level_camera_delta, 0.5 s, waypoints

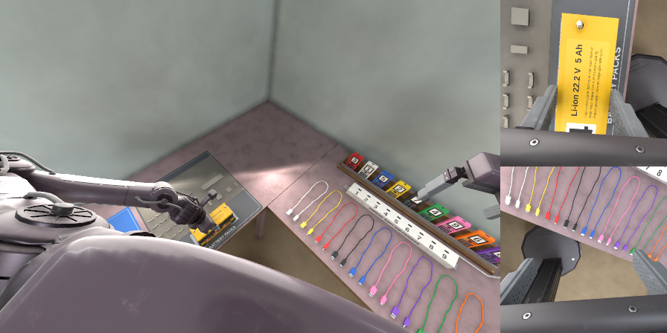R 430 352 157, 0 100 0, 94 0 -34, 110. L -156 712 242, 19 97 17, 67 0 -74, 57. Base. Head 20 54. Camera 1608, 0 81 58, 100 0 0

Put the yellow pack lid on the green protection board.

R500500500500500500500 L499503499500501500493 B500500500
